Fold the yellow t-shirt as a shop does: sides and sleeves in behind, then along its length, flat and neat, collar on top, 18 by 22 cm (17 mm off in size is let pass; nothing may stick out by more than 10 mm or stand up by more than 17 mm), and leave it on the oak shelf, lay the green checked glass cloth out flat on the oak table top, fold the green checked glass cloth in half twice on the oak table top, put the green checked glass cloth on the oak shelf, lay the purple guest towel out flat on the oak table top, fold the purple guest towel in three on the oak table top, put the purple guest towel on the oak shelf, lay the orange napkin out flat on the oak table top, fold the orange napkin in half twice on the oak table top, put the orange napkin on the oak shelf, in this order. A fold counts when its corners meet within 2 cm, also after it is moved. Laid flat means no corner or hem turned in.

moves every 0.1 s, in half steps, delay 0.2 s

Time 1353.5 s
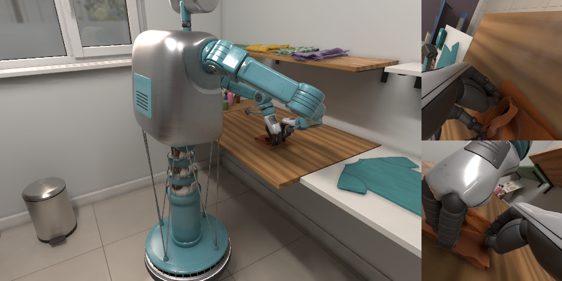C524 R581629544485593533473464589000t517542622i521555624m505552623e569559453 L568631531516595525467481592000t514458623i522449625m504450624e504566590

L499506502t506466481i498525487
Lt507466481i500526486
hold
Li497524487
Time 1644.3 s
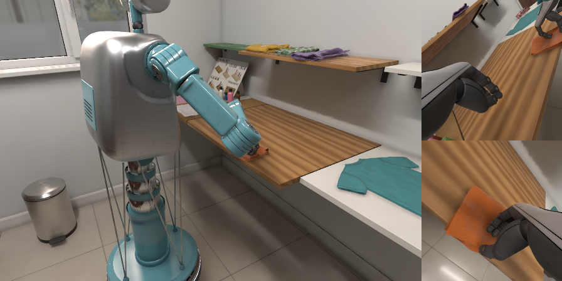C524 R532631508488598487585517549030t515525625i520570625m504570625e518578428 L485600590526597498404526509000t513452620i525452624m503450626e384552625

hold
R498504499500502500500
Ri500500501 Li499501500
R496502499499502502500
R494504498499506502500
R492504497499510502500
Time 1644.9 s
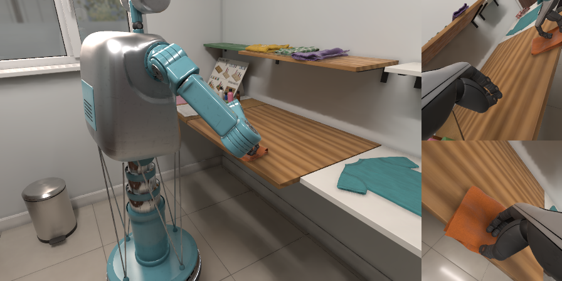C524 R532631508488599488586516548030t515525625i521569626m504570625e517578428 L485600590526597498404526509000t513452620i525452625m503450626e384552625

R491504496499512502500
R490504498499514502500
R488504496499516502500i501500499
R488504496499516502500
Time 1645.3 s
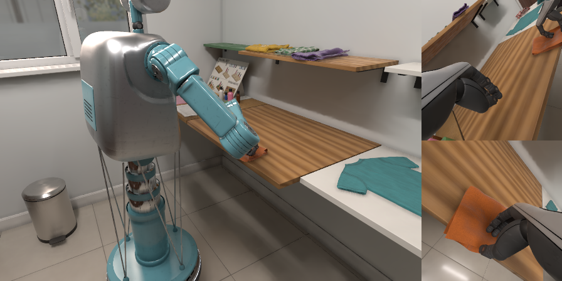C524 R531631508487598488589517542030t515525625i521569626m504570625e517579429 L485600590526597498404526509000t513453620i524452625m503450626e384552625

R488504496499514502500
R488504496500512500500
R487504494500512500500
R487504494499512502500i499500501
